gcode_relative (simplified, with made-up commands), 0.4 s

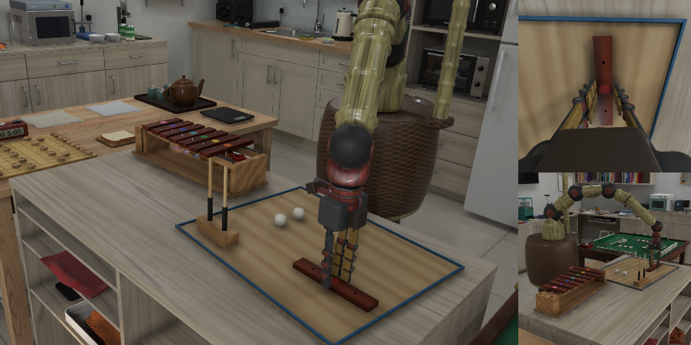R 657 402 35, 0 -1 -100, 100 4 0, 33. Base. Camera 1350 945 607, -61 -70 -38, -76 64 5

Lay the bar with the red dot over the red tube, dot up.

G91 G1 X-0.3 Y-1.4 Z10.6 A0.0 B0.3 C-0.3 S0.0
